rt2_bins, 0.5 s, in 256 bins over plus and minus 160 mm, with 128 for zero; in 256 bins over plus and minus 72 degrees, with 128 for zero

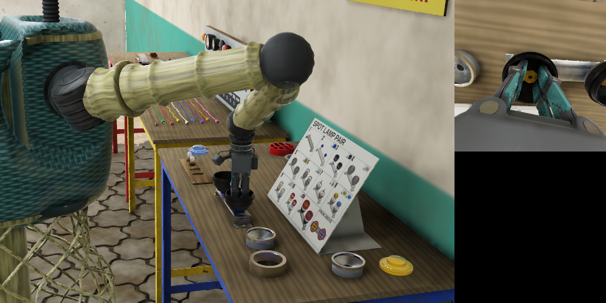R 523 -214 73, 1 1 -100, 44 90 1, 22. Base. Camera -313 -1633 751, 46 83 -31, 88 -48 3

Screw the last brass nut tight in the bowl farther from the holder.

0 128 127 128 128 129 31 214 128 128 128
